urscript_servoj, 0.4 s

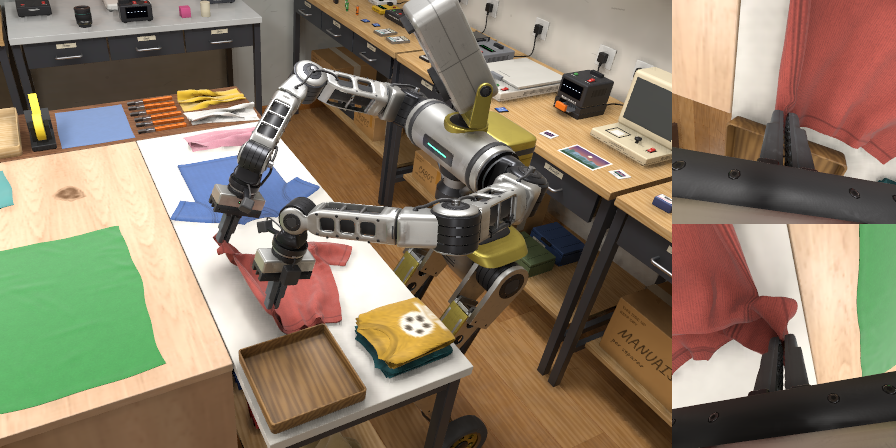R joints 110 14 -121 70 -81 59 145, 616 -89 949, 39 0 -92, 92 -2 39, 5. L joints 103 26 -109 75 -86 70 -42, 589 144 936, 26 -1 -96, -96 1 -26, 4. Torso joints 367. Base. Camera 905 961 1767, -39 -71 -58, -89 45 5
servoj([1.9161, 0.2477, -2.1081, 1.2173, -1.4208, 1.0370, 2.5370]) # right
rq_move(245) # right
servoj([1.7991, 0.4522, -1.8970, 1.3030, -1.5083, 1.2259, -0.7370]) # left
rq_move(245) # left
set_torso([0.367])
set_base([0.000, 0.000, 0.0000])

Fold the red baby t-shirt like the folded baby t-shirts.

servoj([1.8537, 0.2021, -2.0972, 1.0917, -1.3982, 1.0434, 2.4627]) # right
rq_move(241) # right
servoj([1.7548, 0.4137, -1.8933, 1.2022, -1.4944, 1.2179, -0.7978]) # left
rq_move(240) # left
set_base([0.000, 0.000, -0.0004])
